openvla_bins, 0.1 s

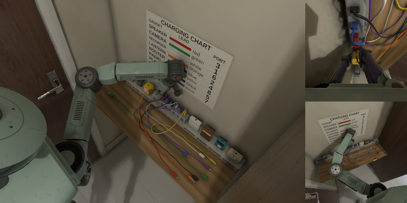R 42 -51 1123, -21 32 92, -73 58 -37, 15. Base. Camera 960, 1 -62 -79

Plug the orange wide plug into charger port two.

128 130 131 128 128 128 13 128 128 128
